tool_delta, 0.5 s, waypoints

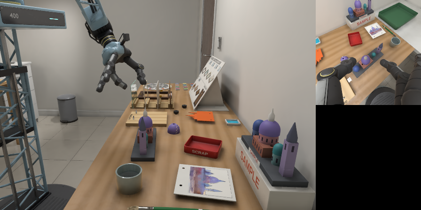R -97 171 851, 50 72 -48, -69 0 -72, 68, tips 0 -47 176, 30 124 158, 0 45 179, -30 125 157. Base. Camera 410, 0 30 96, 100 1 0

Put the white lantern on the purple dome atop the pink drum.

R501501498499500500512t500494500i500501500m500506500r500499500
